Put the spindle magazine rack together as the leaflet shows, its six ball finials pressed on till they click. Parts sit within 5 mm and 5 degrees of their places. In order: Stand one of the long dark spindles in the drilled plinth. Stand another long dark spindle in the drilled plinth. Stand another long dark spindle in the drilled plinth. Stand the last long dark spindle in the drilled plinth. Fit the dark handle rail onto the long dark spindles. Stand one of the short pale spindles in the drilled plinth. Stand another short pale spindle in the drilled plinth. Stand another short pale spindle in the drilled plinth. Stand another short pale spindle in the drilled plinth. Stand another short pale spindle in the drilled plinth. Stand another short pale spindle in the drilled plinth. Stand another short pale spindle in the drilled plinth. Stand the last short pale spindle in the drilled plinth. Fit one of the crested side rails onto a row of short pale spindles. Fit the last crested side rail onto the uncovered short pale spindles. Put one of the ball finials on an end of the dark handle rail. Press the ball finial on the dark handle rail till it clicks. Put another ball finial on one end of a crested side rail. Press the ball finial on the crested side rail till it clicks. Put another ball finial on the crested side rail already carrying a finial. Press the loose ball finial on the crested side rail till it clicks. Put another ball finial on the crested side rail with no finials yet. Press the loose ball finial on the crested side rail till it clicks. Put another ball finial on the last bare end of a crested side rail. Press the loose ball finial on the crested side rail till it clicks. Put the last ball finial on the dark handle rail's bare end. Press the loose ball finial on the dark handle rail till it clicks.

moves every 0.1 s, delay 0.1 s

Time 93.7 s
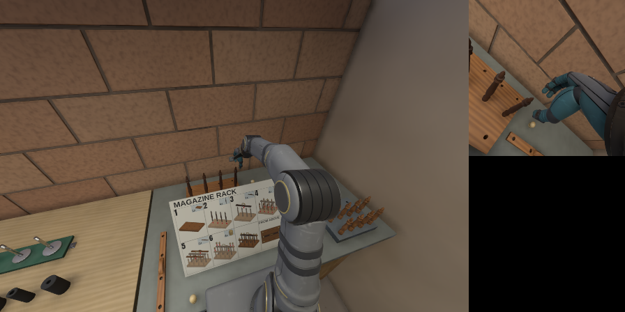C538 R507626395498600505472495596038t512515604i520565605m505565605e530560295

R569500484499498499500
R571511485
R571519487498498499500
R570524489498498499500
R569528492498497499500
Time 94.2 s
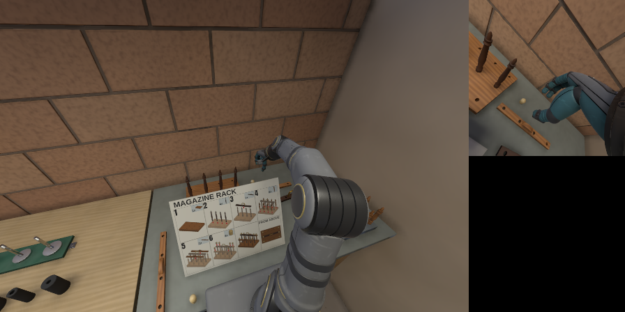C538 R533627389499600504470496595038t512515604i520565605m505565605e536558288

R568531494498497499500
R567534497
R566536501499497500500
R564540504499497500500
R561543507498497499500
